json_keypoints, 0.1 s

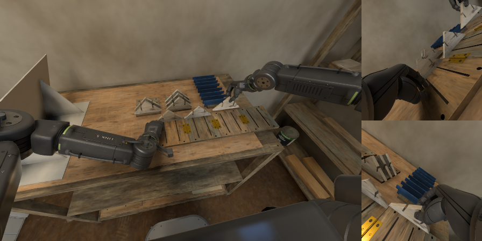R 556 -327 108, -1 17 -99, 100 0 -1, 6, tips 13 29 104, 20 48 105, 5 48 105, -8 35 48, -18 35 43. L 485 5 37, 41 -11 -90, -87 24 -43, 6, tips 13 -31 104, 20 -49 105, 6 -49 105, -8 -34 55, -18 -33 50. Base. Head -11 50. Camera 129 -16 526, 63 -12 -77, -19 -98 0
{"right": {"points": [556.6, -348.0, 226.0, 542.3, -327.4, 107.9, 568.8, -327.3, 107.7], "thumb": [12.9, 29.3, 104.3], "index": [19.9, 48.5, 105.5], "middle": [5.4, 48.3, 105.4], "ring": [-8.1, 35.2, 47.5], "little": [-18.2, 34.6, 43.1]}, "left": {"points": [435.4, 17.8, 145.2, 473.6, 7.8, 31.2, 496.2, 1.6, 42.3], "thumb": [12.6, -30.5, 104.1], "index": [19.8, -48.9, 105.4], "middle": [5.5, -49.3, 105.1], "ring": [-8.4, -34.1, 55.1], "little": [-18.0, -33.1, 49.9]}, "base": [0.0, 0.0, 0.000], "head": [-0.192, 0.872]}

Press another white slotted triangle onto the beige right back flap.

{"right": {"points": [555.9, -348.4, 223.5, 545.7, -328.0, 105.2, 565.7, -327.9, 105.2], "thumb": [13.6, 41.9, 100.0], "index": [18.5, 41.4, 102.7], "middle": [5.4, 43.1, 102.5], "ring": [-8.2, 34.5, 48.0], "little": [-17.9, 34.6, 43.1]}, "left": {"points": [435.1, 17.5, 140.9, 464.2, 9.9, 22.6, 504.0, -1.0, 41.8], "thumb": [14.7, -11.1, 106.8], "index": [19.9, -49.1, 105.4], "middle": [5.6, -49.4, 105.2], "little": [-17.8, -32.4, 49.4]}, "base": [-0.1, -0.2, 0.000]}
